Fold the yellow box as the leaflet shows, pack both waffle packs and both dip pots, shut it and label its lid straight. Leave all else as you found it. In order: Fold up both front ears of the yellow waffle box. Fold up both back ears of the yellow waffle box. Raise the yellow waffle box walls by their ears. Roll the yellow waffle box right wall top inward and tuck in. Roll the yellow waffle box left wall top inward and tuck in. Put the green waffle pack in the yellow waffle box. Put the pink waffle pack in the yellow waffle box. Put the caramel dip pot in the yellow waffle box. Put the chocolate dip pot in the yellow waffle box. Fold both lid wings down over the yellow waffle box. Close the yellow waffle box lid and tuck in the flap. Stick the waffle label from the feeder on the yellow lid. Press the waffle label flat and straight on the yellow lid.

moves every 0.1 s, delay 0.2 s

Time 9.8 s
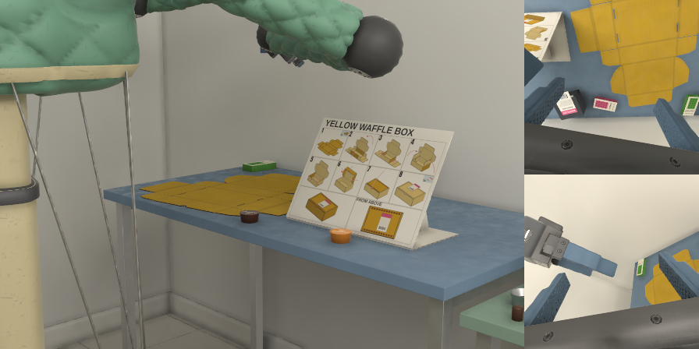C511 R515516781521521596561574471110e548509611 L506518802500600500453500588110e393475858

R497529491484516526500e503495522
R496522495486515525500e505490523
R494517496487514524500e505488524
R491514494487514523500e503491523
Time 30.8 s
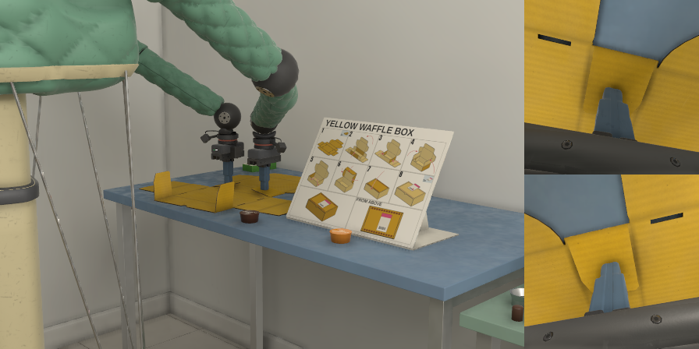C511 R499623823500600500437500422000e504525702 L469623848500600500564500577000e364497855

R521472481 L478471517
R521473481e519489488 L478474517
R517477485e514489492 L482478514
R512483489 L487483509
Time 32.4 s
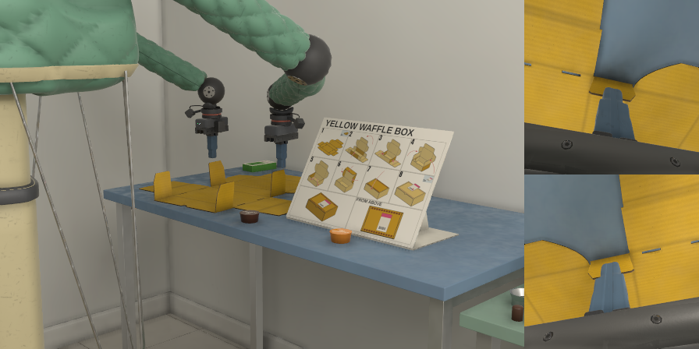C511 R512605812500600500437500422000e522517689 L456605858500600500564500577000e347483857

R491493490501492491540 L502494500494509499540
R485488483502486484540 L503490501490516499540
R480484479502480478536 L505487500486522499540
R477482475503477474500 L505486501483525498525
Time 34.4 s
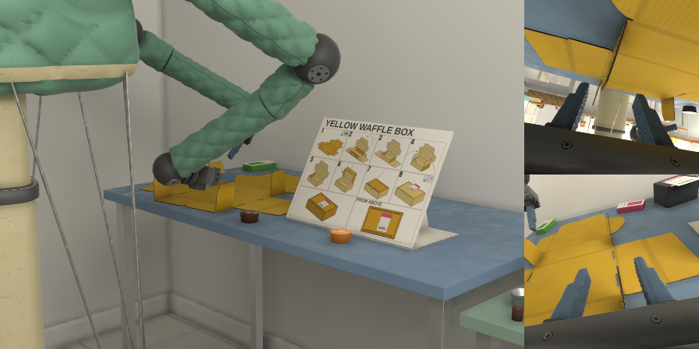C511 R471604770563523575576502435055e526516683 L463605860454565440579500439055e387502852

R503523503e491528478 L493520490
R504519501e492524481 L493517490
R503513501e493517487 L495513492
R501507500 L497507495
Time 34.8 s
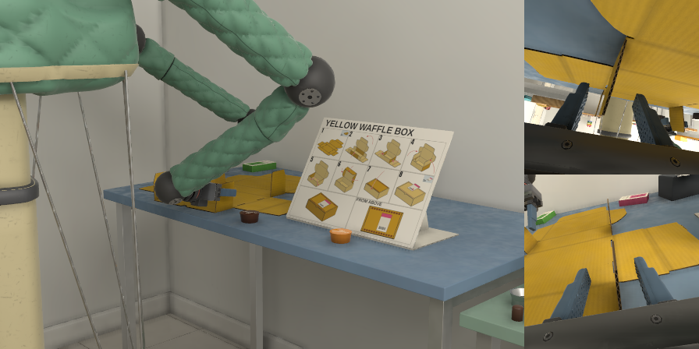C511 R472615772562521575577500437055e523529674 L460615856452564440578499437055e389506850

hold
L499498499
hold
hold
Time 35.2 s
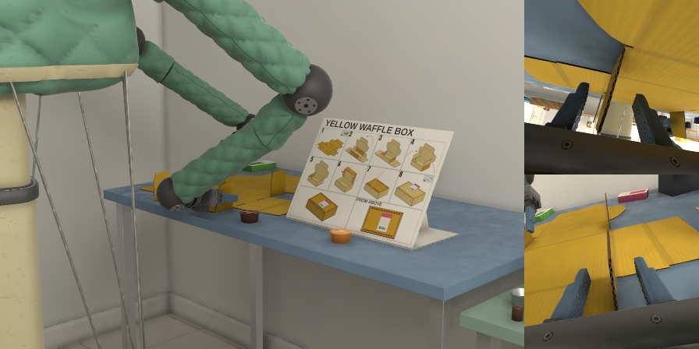C511 R472618772562521576577500437055e521534670 L459618855452564440578500437055e389508849

hold
R500499499
R500499500
hold
hold
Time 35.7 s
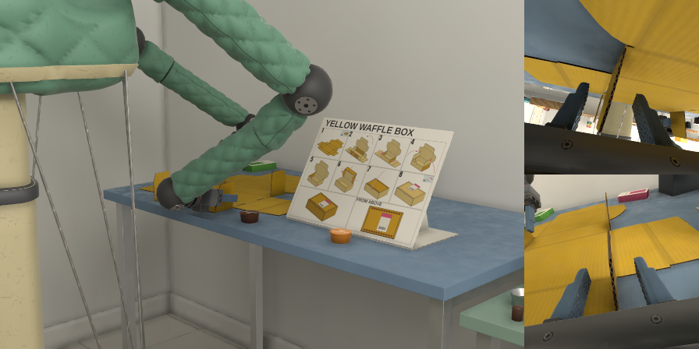C511 R472618772562521576577500437055e521533670 L459618855452564440578500437055e389508849

hold
R499499499501500500460 L499498498500500500460
R499499499501500500460 L499498498500500500460
R499499499500500500460 L499498499500500500460
R500498499500500500473 L500498499500500500469
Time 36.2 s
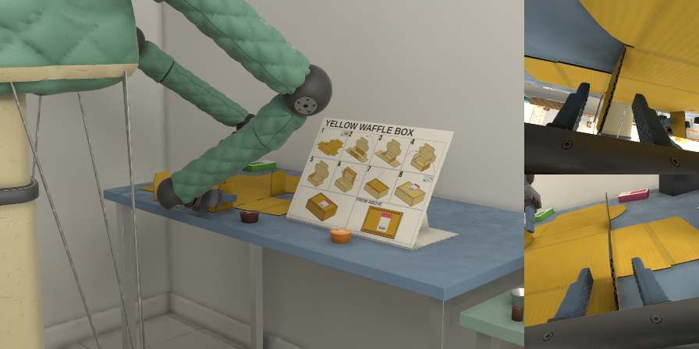C511 R472618773562521576577500437038e521534670 L459618855452564440578499437042e389508849

hold
hold
hold
hold
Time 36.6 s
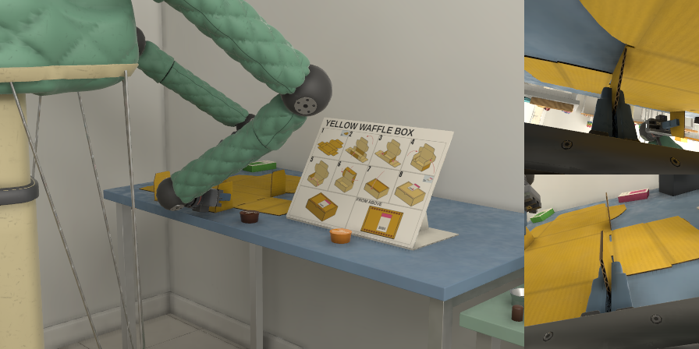C511 R472618773562521576577500437002e521534670 L459618855452564440578500437002e389508849

R502498501492500506500e505503486 L497497497507500495500
R505497504485500512500e512498480 L496495494513500490500
R507496505482500515500 L494495493516500487500
R507496506481501515500 L494495493515501487500
R507497507481501516500 L494496494515501487500
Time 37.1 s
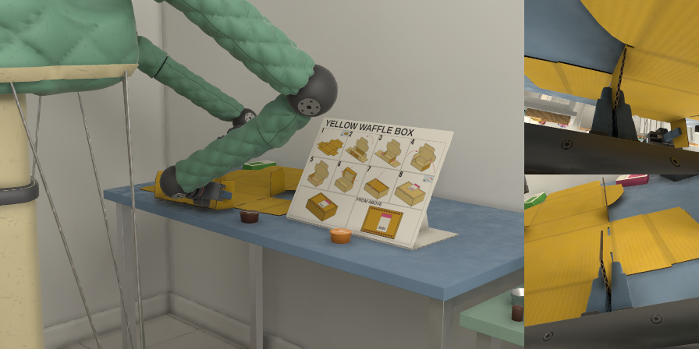C511 R473618774558537572578500437003e523533666 L458617854458574448578500437002e383505851

R507498507481501516500 L494496493515501487500
R505499507481501516500 L493497493516501487500
R504499508481501515500 L491498493516501487500
R503500510481501515500 L489499495516501486500
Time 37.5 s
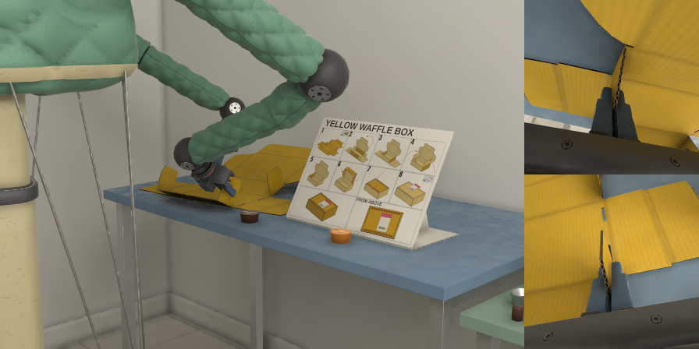C511 R476617776547567558578500437003e530525665 L456616852473590467578500437002e367497855

R501501511481502515500 L487499496516501487500
R498502513481502515500 L485500498516501487500
R497503514481502515500 L483501499516501487500
R495503515482501515500 L482502500515501487500
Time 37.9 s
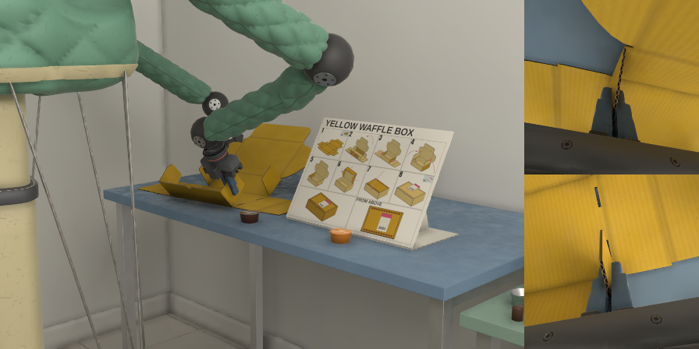C511 R477617780529588536578500437003e533517670 L453615850491599490578500437002e353491856

R494504516481501515500 L480503501516501487500
R491505516482502515500 L480504502516501488500
R490506517481502515500 L479505502517501487500
R489507517482502514500 L478506503518501486500
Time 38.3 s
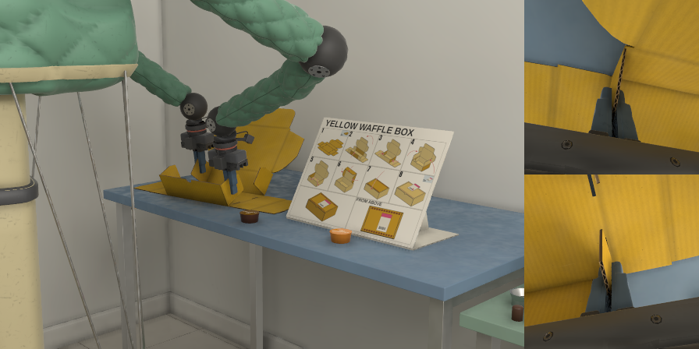C511 R475619786509599511578500438003e530513680 L447616851511599513578500437003e341486855

R488507517485501512500 L478507504518500486500
R487506515488502510500 L478508503518500487500
R487505513491502507500 L480509503518500487500e493511495
R491503508496501504500 L486508501516500489500
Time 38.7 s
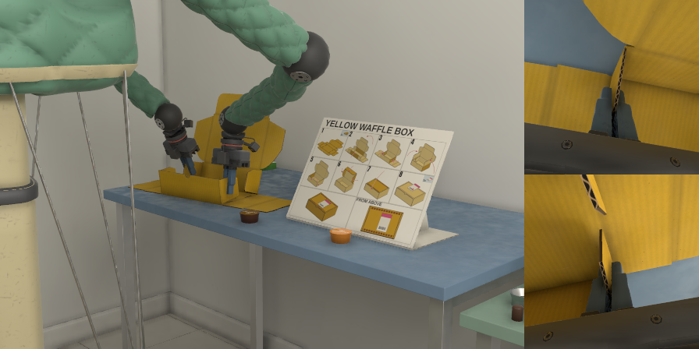C511 R471621793489598486578500438003e521516691 L439617853531588537577499436003e331484853

R495502504499501501500 L491507499512500491500
L496505498507500495500
L498505498506500495500
hold
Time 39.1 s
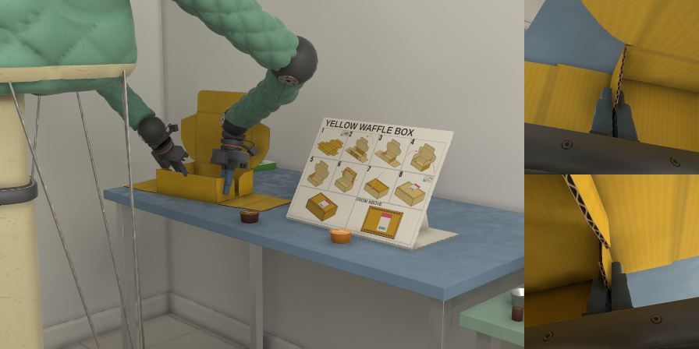C511 R468622796484596479578500437003e515518696 L434619854541576550577500436002e327487852

hold
R497501500501501499540 L499504499
R497501500501501499540
R497501500501501499540
R497501500501501499540
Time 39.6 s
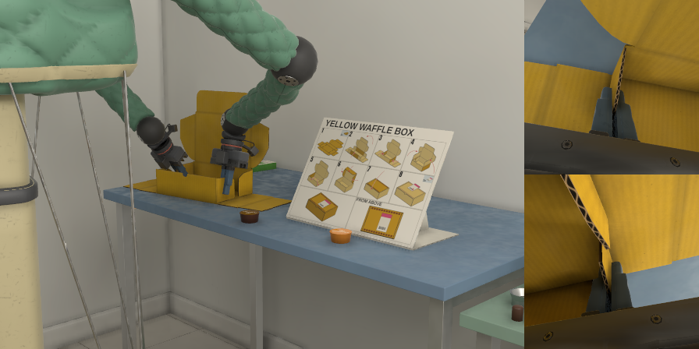C511 R468622796484596479578500437002e515518697 L434619853541576550577500436002e327487851

R500499499501501500520
hold
R500497499
R499491498502500498500e500494505
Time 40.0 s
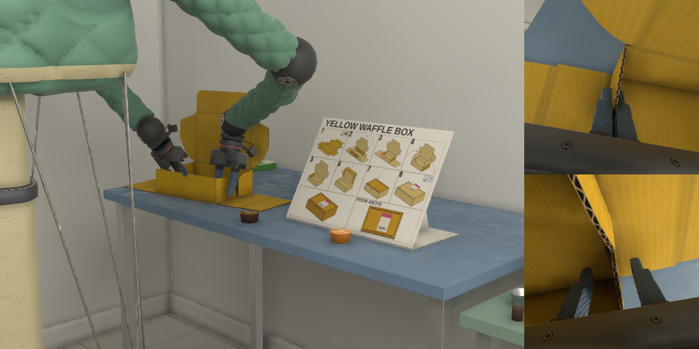C511 R468622796483597480577500436046e515519697 L434619853542576550577500436002e327487852

R500484497504499496500e507488501
R501473495508498493500e516482496
R501465494511498491500e522477491
R502461490514499489500e525474487
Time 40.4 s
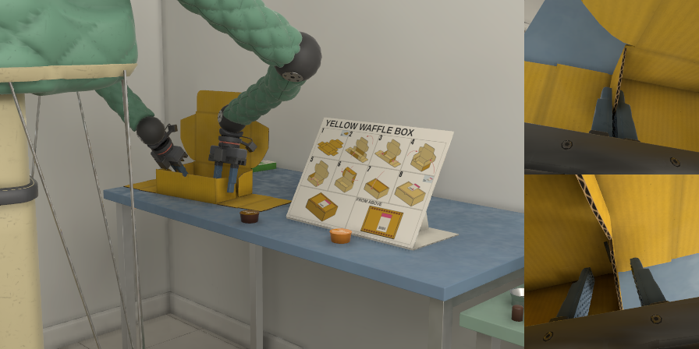C511 R468618796487598484578500437046e517516696 L434619853542576550577500436002e327487851

R505465484515499488500e525475483
R512476472519499485500
R518487460523499482500
R521499453525500481500 L498504500505499495500
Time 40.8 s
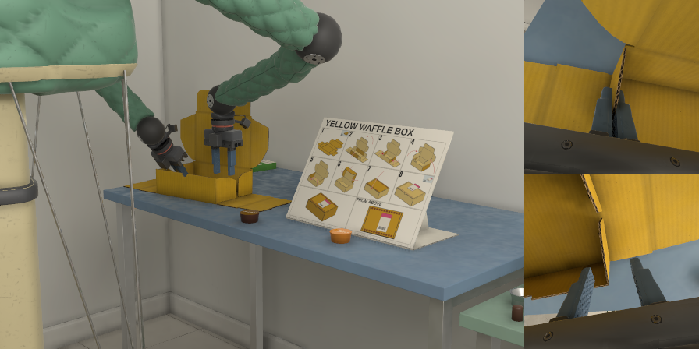C511 R470604791504600504579500438046e528505689 L434619853542576550577500436002e327486851

R521507454525500480500 L498504500504499494500
R521518457525500480500 L498504500502499492500
R519525462525500481500 L497505501501499490500
R520531465524500481500 L497505501500499489500
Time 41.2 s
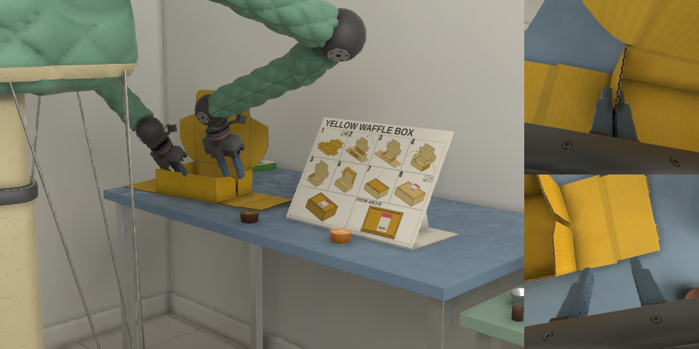C511 R478605773530588538579500439046e540503671 L434619853543576549577498436002e327486851

R520532469523500482500 L497504501500499490500
R520528484519500485500 L498504500501499491500
R519524500514500489500 L499504500502499492500
R519516515509500493500 L499504500503499493500
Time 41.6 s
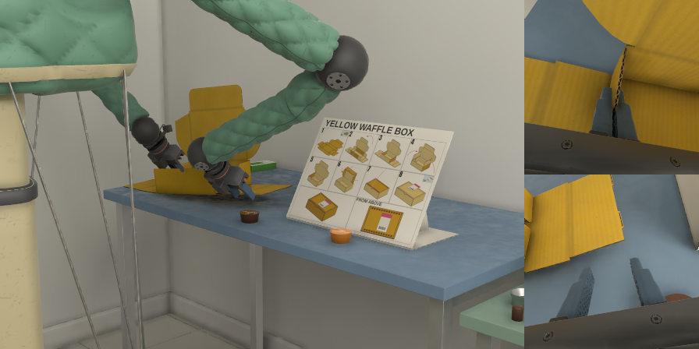C511 R486617760548562562579500438046e539518652 L433619854549575544577487437002e324484851

R519508521504500496500
R520503525e498497516 L500504501
R519499523e500494517 L501504500506499497500
R509490518e501492514 L501503500508499498500
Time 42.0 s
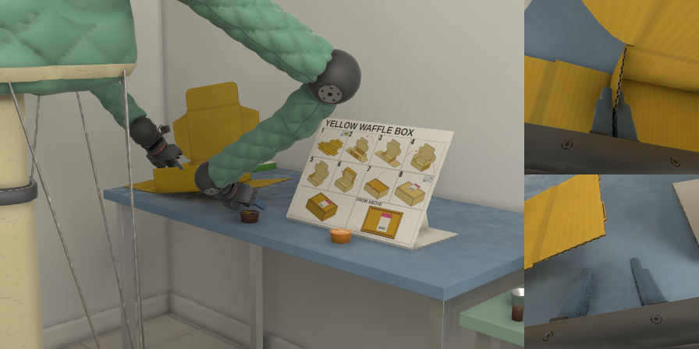C511 R494623766553550568579500439046e535525650 L433619854552575542576483437002e323484851

R496480512e501492511 L502503499510499500500
R488475510499500501500e502490513 L502503499511499502500
R485475512498500502500 L503503499511499503500
R485477515496500504500 L502504499511499502500
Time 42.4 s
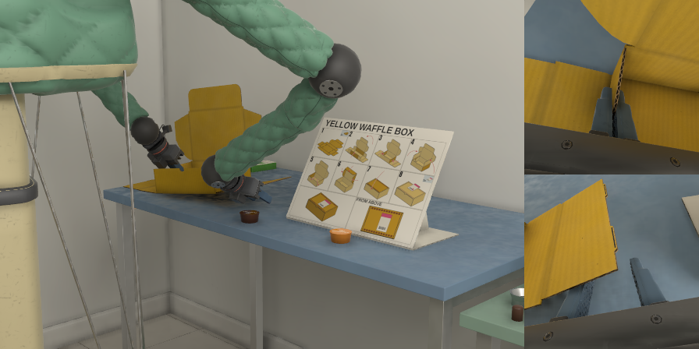C511 R496619773553550568579500439046e535522655 L433619853548575545576489436002e324484851

R484478517494500505500 L502503499510500502500
R485479519491500507500
R484481521489500508500
R486484522487500510500
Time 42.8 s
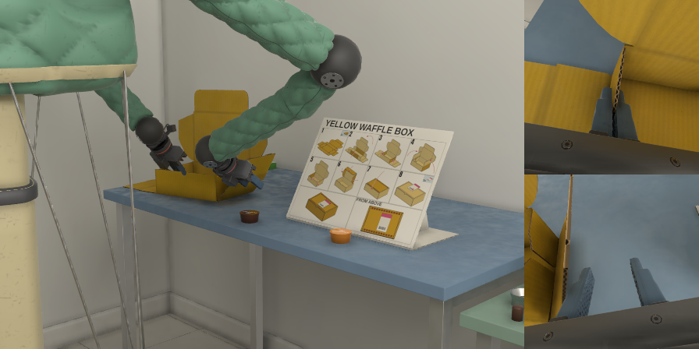C511 R490610780550558565579500439046e536518661 L434619853542576549577499436002e326486851

R487486523486500511500
R488488522485500512500
R489489521485500512500
R491490522486501511500
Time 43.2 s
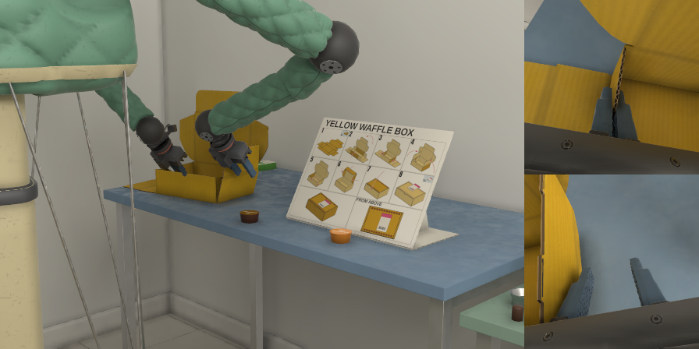C511 R485604789541575552579500439046e536510671 L434619853542576549577499436002e327487851

R493492521487501510500
R492495521488500510500e488488530
R494499519489500509500
R493502518494500510500 L501503500506500496500
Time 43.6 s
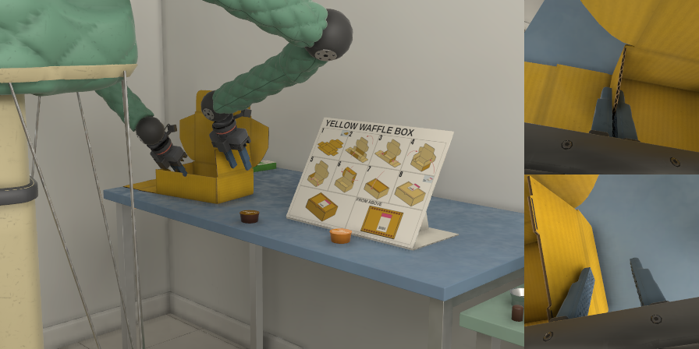C511 R481602798528589536579500438046e534503683 L434619853542576550577499436002e327487851

R492507518499500512500
R491511515506500515500
R491513511511500517500
R492514506513500516500
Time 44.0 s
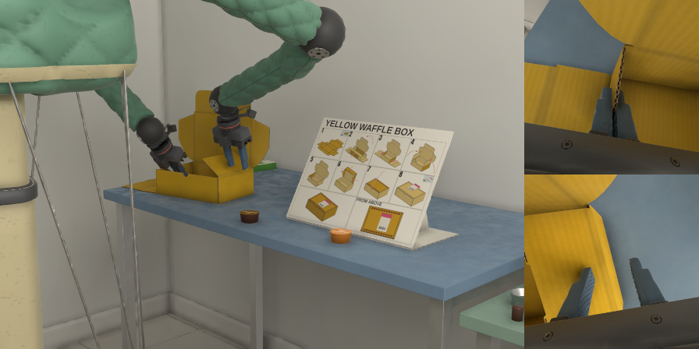C511 R479603806514595529579507439045e530502689 L433619853540576551578500438002e327487851

R493514504512500513500
R494517502505500504500
R496519501497500495500
R497522500492500489500
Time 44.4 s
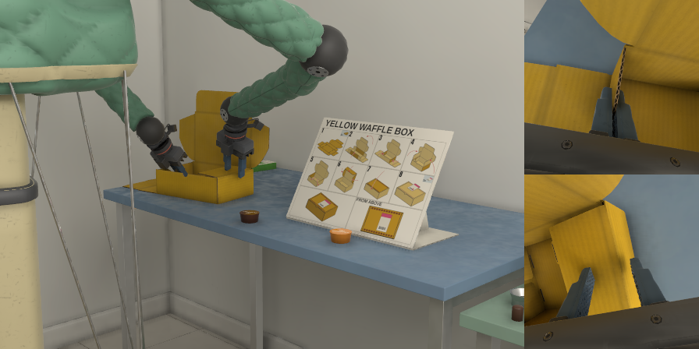C511 R476609809495590543575532442046e531512680 L433619853541576550577500437002e327487851

R500522499491500487500
R503522496491500488500
R505519494492501489500
R507518492493501491500
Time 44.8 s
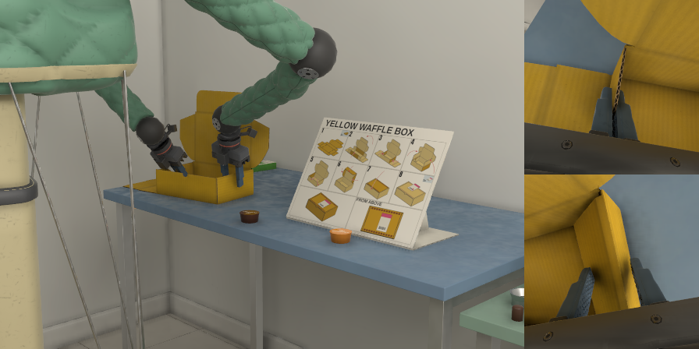C511 R475617809507594534578516440046e525514687 L434619853542576550577500436002e327487851

R507516492494500492500
R506510494
hold
R503502497
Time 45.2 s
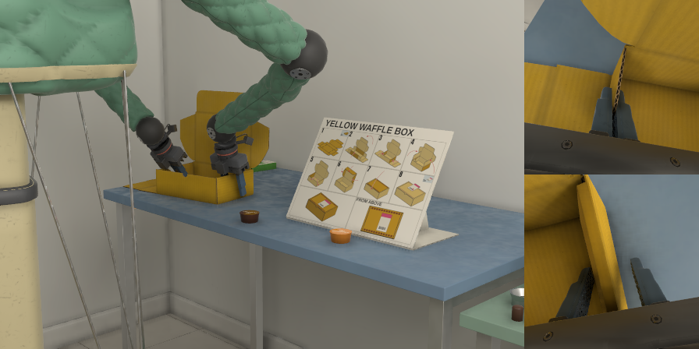C511 R477624808518595525579502439047e521515693 L434619853542576550577500436002e327487851

hold
R503502497499500498460
R503502497499500498460
R504502496499500499460
R506502495499501499469
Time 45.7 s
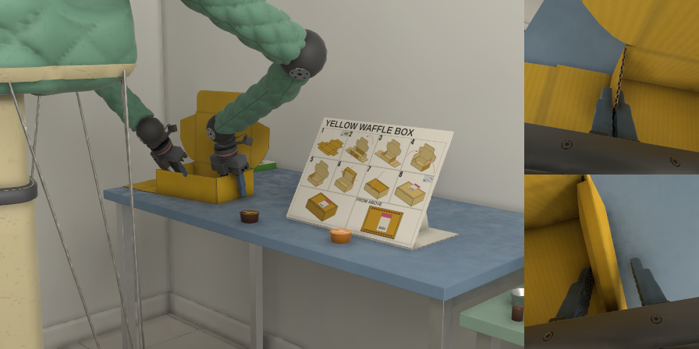C511 R477624807518595525579501439047e520515693 L434619853542576550577500436002e327487851

hold
hold
hold
hold
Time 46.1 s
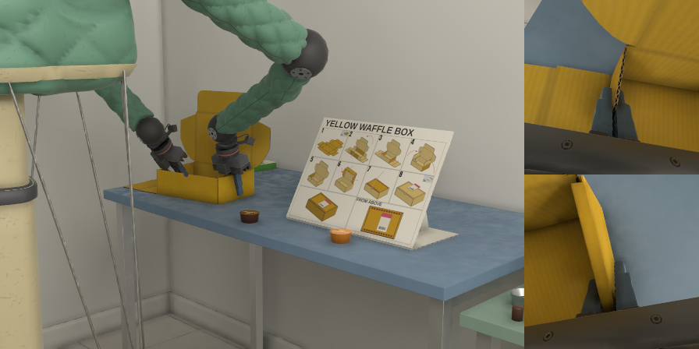C511 R478624807519595525579501438009e521514693 L434619852542576550576499435002e327487851

R499506499500500500497
R499508499
R499510499
R499511499
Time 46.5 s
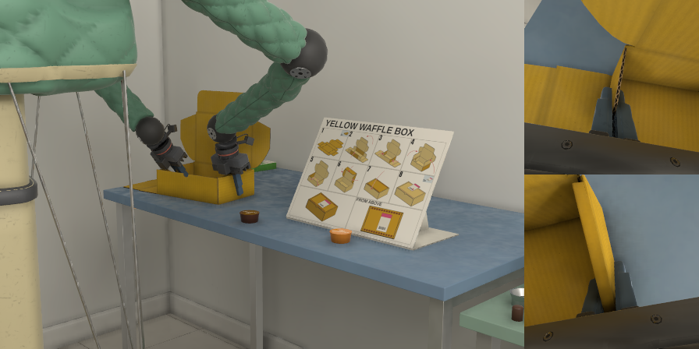C511 R478624806519595525579500439009e521514693 L434619852543576550576499435002e327487851

R499511499500500500508
hold
hold
hold
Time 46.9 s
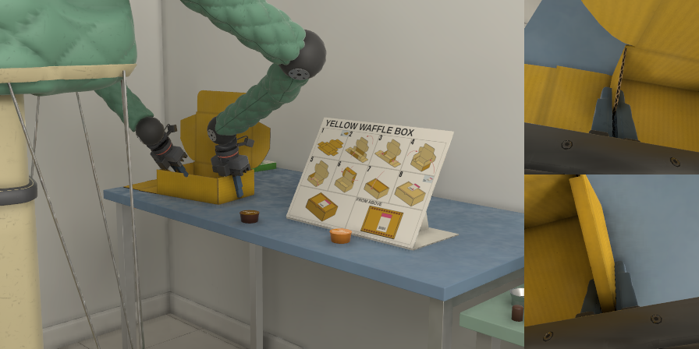C511 R478625806519595524579500439010e520515694 L434619852543576550576499435002e327487851

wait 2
R500504500502501499490 L499504504505499497540
L499504504505498497540
L499504504505498496540
L499503503505499496531
hold
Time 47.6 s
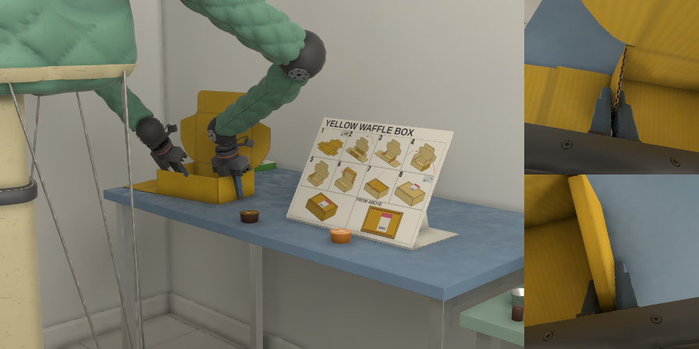C511 R478626806519595524579500439009e520515694 L434619852542576550577500436015e327487851

hold
L498501500
L494494495
L489484488
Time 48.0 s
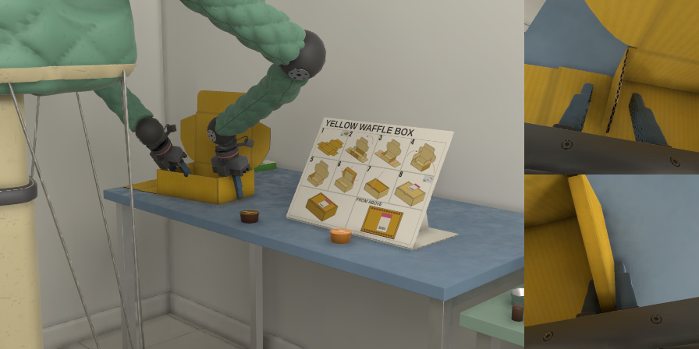C511 R478626806519595524579500439009e520515694 L434619852543575551577499436046e327487851

L484473481
L481466479
L478466478
L470472477502499499500
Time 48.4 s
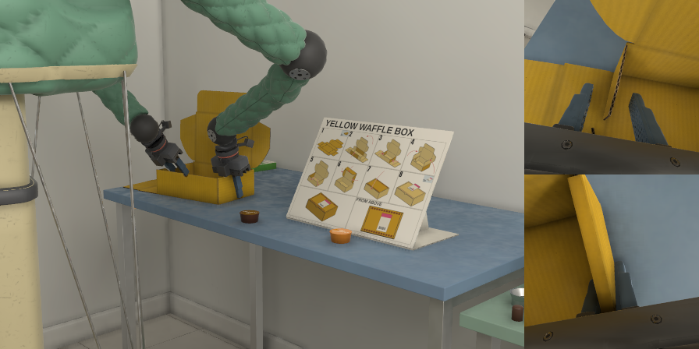C511 R478626807519595524579500439009e520515693 L430614849544573553577500436046e323484851

L457481478503498498500
L448491481504498497500
R499504500502500500500 L442499484504498497500
R500504499503500501500 L444508489505498497500
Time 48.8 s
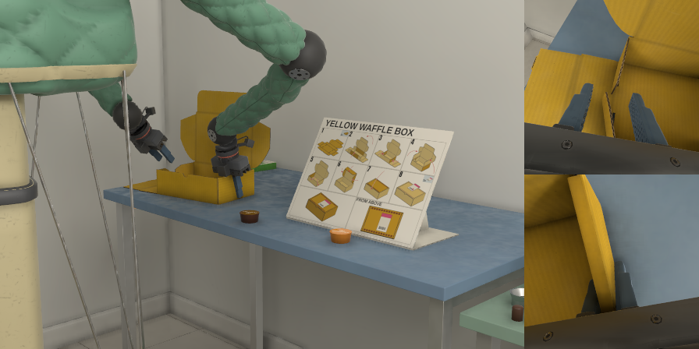C511 R478626806518595523579500439009e520515693 L418602840544571555578500437046e315474850

R500503499505501503500 L447517496506499496500
R501503498506501505500 L452526502506500495500
R501503498507500506500 L455532507506500495500
R501503498507500506500 L464534512507499495500
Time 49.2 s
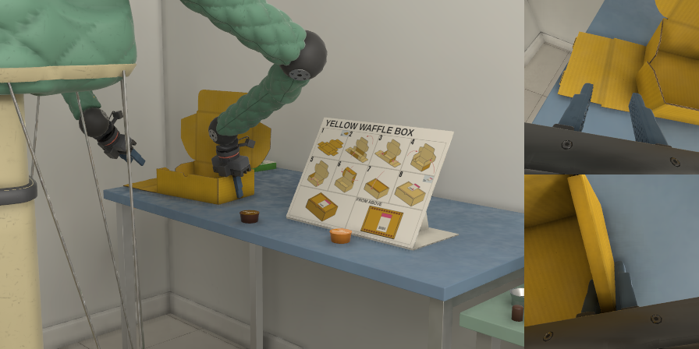C511 R478626806516596525579503439009e521515692 L395605836546564561579500439046e310469848

R500503498506500505500 L481529516508499495500
R500503498505500503500 L499522521507500496500e511525500
R500503498504500501500 L512515524505500497500
R500503499 L519507526
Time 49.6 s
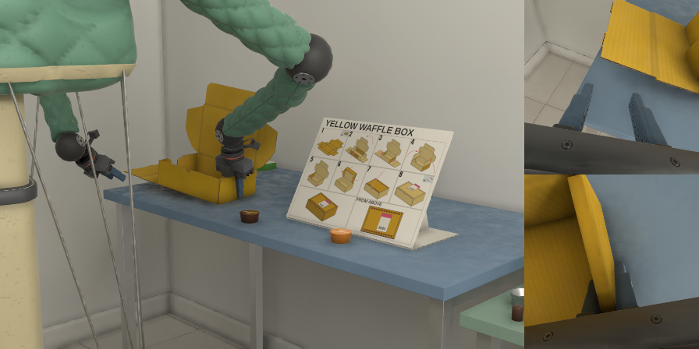C511 R478626806507595531578514439009e524517686 L381619840551555567580500439046e311478847

L520502525
R500503500501500497500 L517493518
R500503500499500494500 L515484506
R499504500497500492500 L513477494
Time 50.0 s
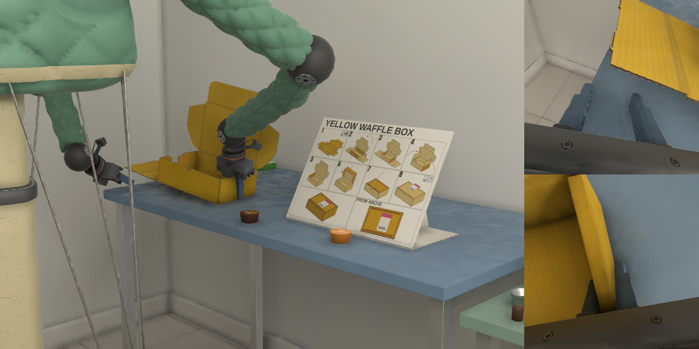C511 R478626806505594533578516439009e524518685 L387623851552550569580500439046e314483847

R499504500497500492500 L515476489498500501500
R499504499497500492500 L518476488496500502500
R499504499497500492500e487497519 L521477488495500504500
R499503499498499493500e489498517 L522479489493500506500
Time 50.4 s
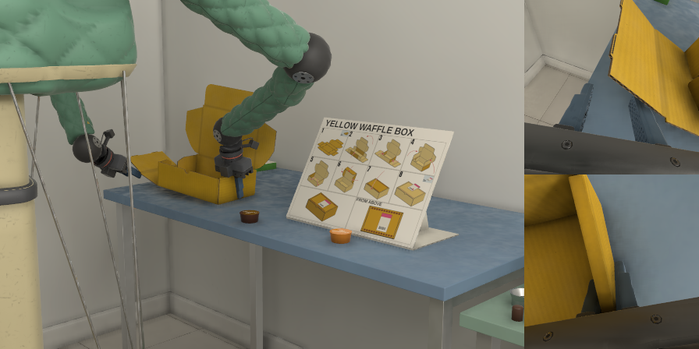C511 R478626806512595528578508438009e522517689 L393616851552552568580500439045e313478848

L524480490490500507500
L525483492488500509500
R500503499 L525485492486500510500
L525487493485500511500
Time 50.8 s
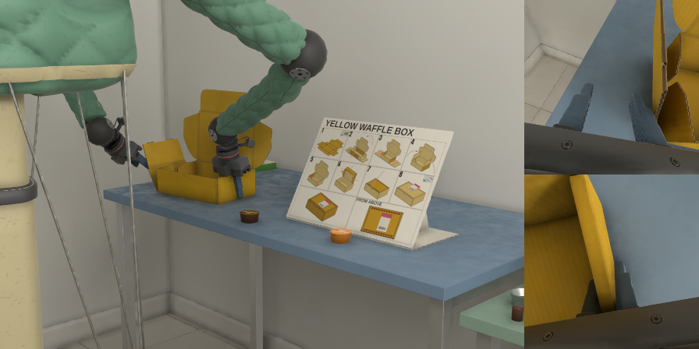C511 R478626806518596523578500438009e521515693 L402608847547562563580501439046e312472849

L525489494485500511500
L525490495485500511500
L523492497486500511500
L523494498487500510500
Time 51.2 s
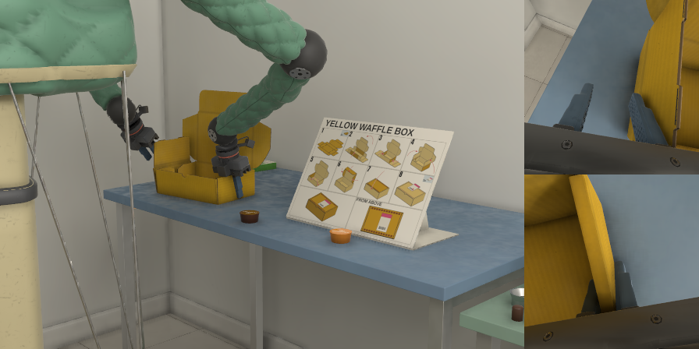C511 R478626806518596523579500438009e521515693 L413603845536580548580500439046e313467850

L522497498488500509500
L521501497488500505500
R498503500 L521506497488500500500
L519509495487500493500
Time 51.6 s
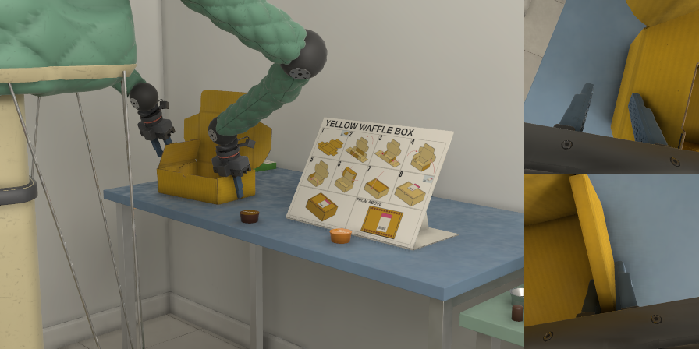C511 R479626806518596523578500437009e521515693 L422601844524592532579501439045e316468851

L515512494487500487500
L510514493487499484500
L507514493489499485500
L505515494
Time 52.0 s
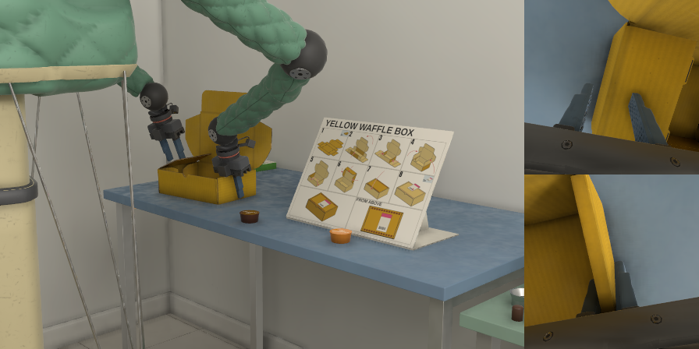C511 R479626806519596522578499437009e520515693 L429604843531594515578484440045e318470852

L503517495501500501500
L501520497507500508500e520521504
L499522498510500512500e523524504
L498521500510500513500e523525503
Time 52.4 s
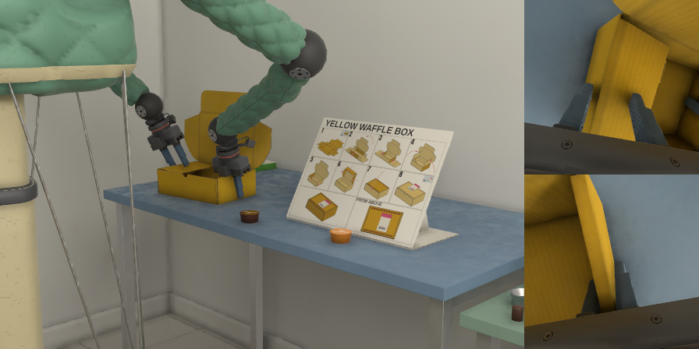C511 R479626806518596522578500438009e520515693 L432610841542591507576470442046e319473851

L494521501509500512500e519525501
L492519504508499510500
L491518504507499508500
L492513504505500506500
